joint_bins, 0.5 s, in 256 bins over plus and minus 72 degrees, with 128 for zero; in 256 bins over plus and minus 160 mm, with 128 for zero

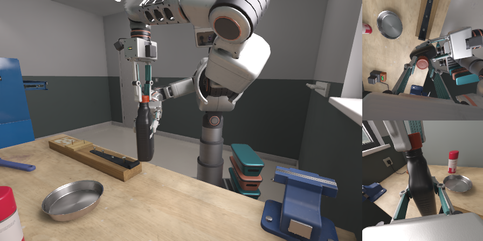R joints 72 -12 -89 90 -133 25 14, 333 405 211, -6 96 -27, 100 6 0, 53. L joints -1 113 30 125 -96 121 155, 335 405 328, 0 0 -100, -47 -88 0, 36. Torso joints 335. Camera 179 1028 395, 3 -97 -24, -100 -4 1

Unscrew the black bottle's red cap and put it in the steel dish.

128 128 128 128 128 128 128 76 129 128 127 128 129 128 129 48 128
